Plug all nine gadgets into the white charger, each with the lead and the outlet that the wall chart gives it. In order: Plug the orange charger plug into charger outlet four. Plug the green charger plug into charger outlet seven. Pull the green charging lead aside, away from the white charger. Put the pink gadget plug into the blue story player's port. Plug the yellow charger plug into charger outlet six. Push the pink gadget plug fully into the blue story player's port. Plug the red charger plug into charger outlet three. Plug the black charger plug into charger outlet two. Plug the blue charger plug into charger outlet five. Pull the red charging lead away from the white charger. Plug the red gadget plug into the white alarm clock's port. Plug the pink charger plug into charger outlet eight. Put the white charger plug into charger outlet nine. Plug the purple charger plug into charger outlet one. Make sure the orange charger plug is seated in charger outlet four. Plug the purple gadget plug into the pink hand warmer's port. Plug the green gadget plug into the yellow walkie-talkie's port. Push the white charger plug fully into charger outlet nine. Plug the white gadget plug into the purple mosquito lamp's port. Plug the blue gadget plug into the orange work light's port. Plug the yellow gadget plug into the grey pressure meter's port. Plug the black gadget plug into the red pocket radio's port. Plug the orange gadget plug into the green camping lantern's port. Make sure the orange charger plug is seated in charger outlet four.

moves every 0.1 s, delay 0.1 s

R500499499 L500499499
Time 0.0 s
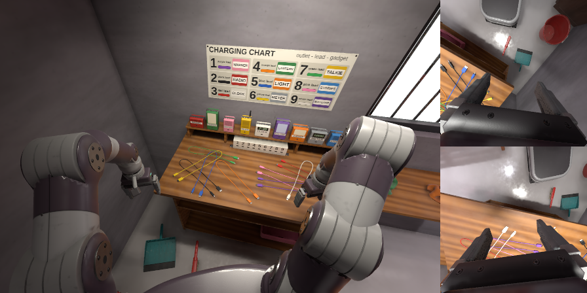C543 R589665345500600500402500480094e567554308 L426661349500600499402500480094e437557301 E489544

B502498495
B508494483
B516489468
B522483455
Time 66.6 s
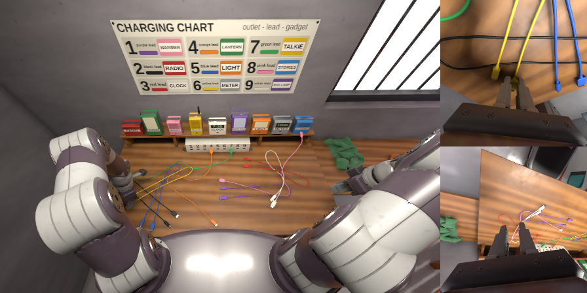C552 R605651323479595523413493451025e577548281 L402695322486596477569493428015e427577308 E500552

L506470502500511500500
L510470504500515500500
L516476508500517500500
L522484511500518500500
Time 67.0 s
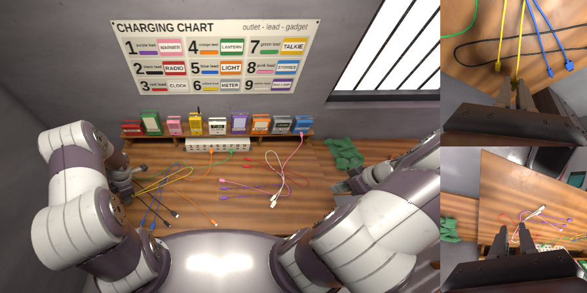C552 R605651323479595523413493451025e577548281 L405682324481596481554494416015e433567303 E500552

L527492514500518500500
L531497516500518500500
L532500517500518500500
L533500517501518499500
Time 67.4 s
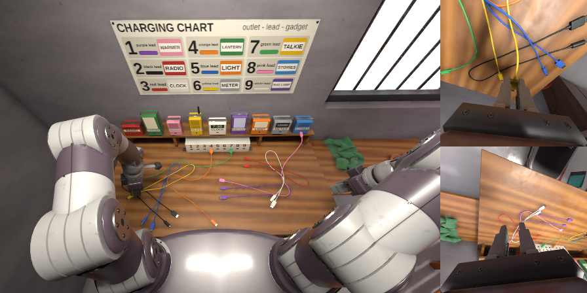C552 R605651323479595523413493451025e577548281 L417679331475596487529495404015e443565304 E500552

L533500516501518499500
L532501516501518499500
L532501516501518499500
L532500517500518499500
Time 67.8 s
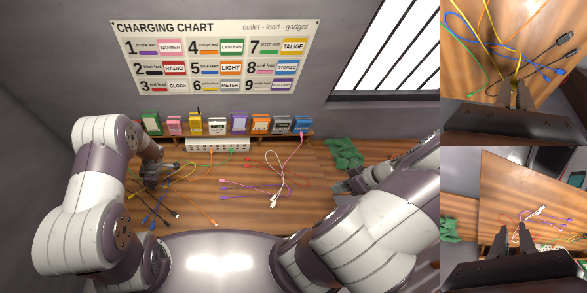C552 R605651323479595523413493451025e576548281 L431679339473596495501496400015e451565306 E500552

L533500517500518499500
L533500517501518499500
L532501516501519499500
L532500516501519500500
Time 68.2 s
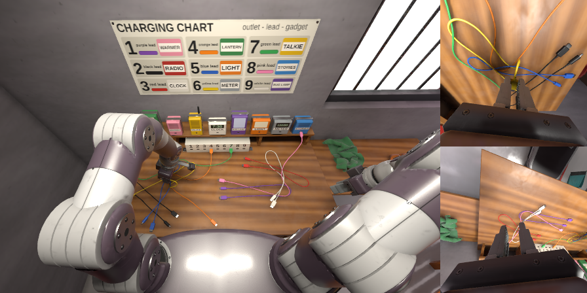C552 R605651323479595523413493451025e576548281 L446679346473596503474496404015e459566308 E500552

L532500517501518500500
L532500517501518499500
L532500516501518499500
L532500517501518499500
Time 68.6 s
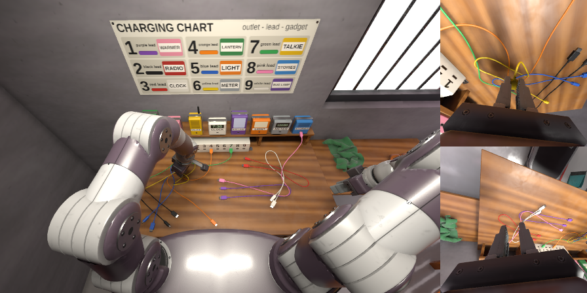C552 R605651323479595523413493451025e576548281 L460679354475596512448496415015e467568310 E500552

L531500516501518499500
L532499517501518499500
L531499516501518499500
L532499517501519499500
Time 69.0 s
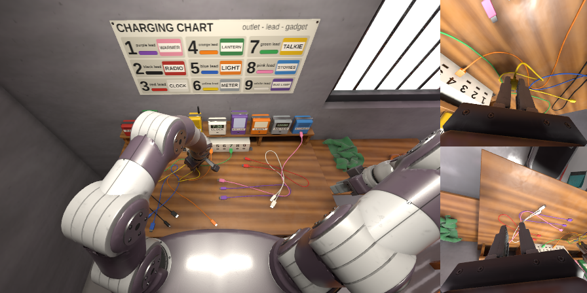C552 R605651323479595523413493451025e576548281 L474679362479596519426497432015e473570312 E500552

L531500516501518499500
L531500516501518499500
L531499517501518498500
L531499516501518499500
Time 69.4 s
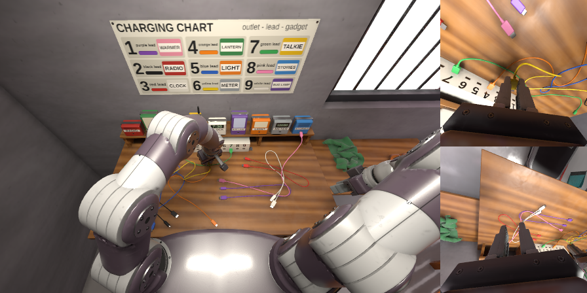C552 R605651323479595523413493451025e576548281 L489680370486596524410498456015e479573315 E500552

L529501515501518499500
L527505515501518499500
L522512513501517499500
L516518512501515499500
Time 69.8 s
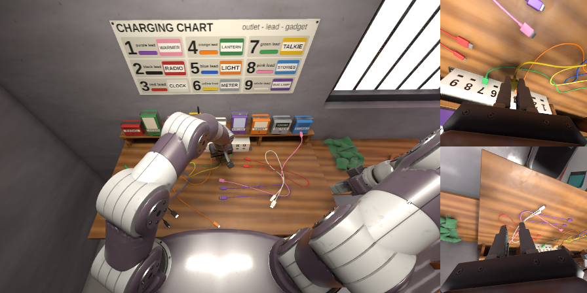C552 R605651323479595523413493451025e576548281 L502682377494596527402499482015e483578319 E500552

L510520513501511499500
L504518513500507499500
L500512511500504499500
L499506508
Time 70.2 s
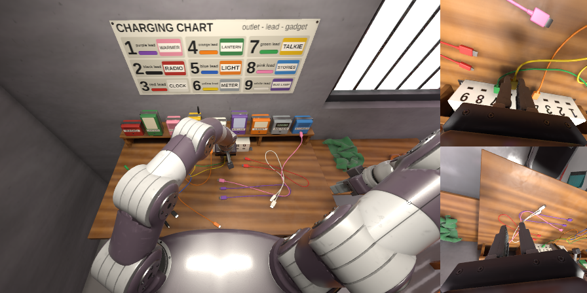C552 R605651323479595523413493451025e576548281 L506690383499596527400500497015e485587324 E500552

L499502504
hold
hold
hold
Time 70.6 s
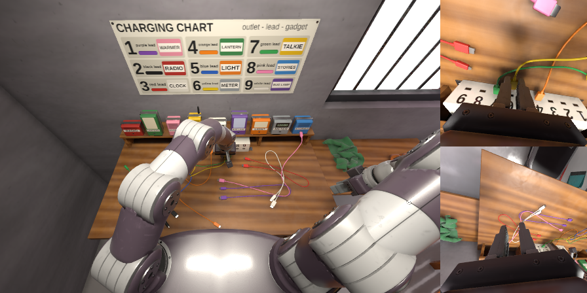C552 R605651323479595523413493451025e576548281 L506691385499596528400500498015e485588324 E500552

hold
hold
L498499499
hold
hold
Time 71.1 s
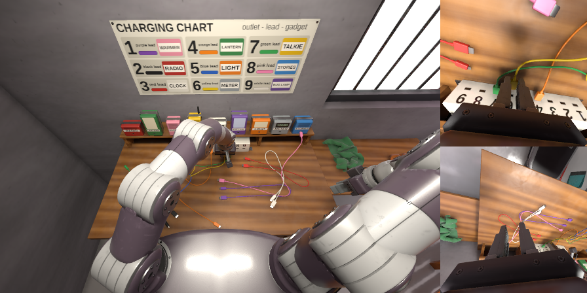C552 R605651323479595523413493451025e576548281 L505691385499596528400500498015e484588324 E500552

hold
hold
hold
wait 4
L499500503501500500500
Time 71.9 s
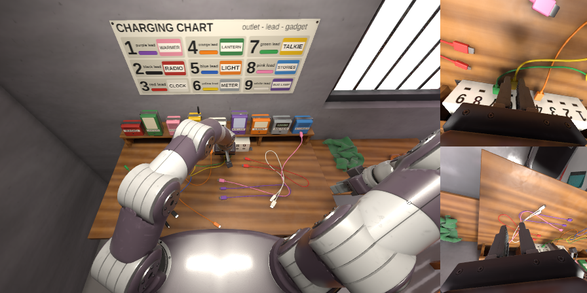C552 R605651323479595523413493451025e576548281 L505691385499596528400500498015e484588324 E500552

L499500506502500500500
L499500509503500500500
L499501511503500500500
L499501510
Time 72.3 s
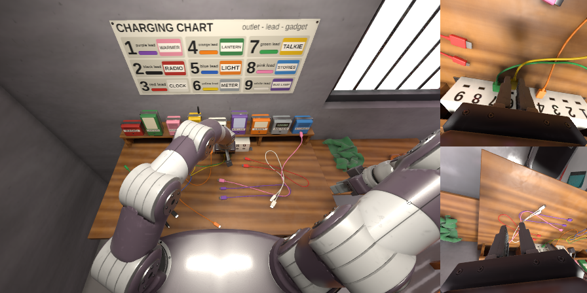C552 R605651323479595523413493451025e576548281 L505692389499595531400500498015e484590326 E500552

L499499509
L499498507
L499498508
L499498510502500499500
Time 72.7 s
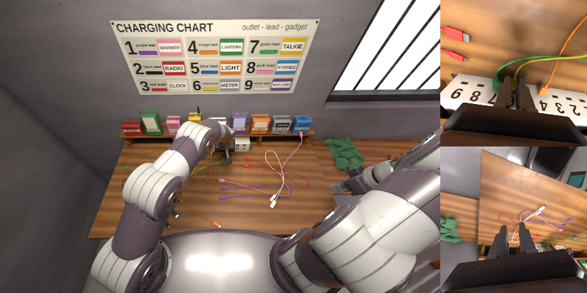C552 R605651323479595524413493451025e576548282 L505692392499596530400499498015e484592328 E500552

L499498511
L499498512
hold
hold
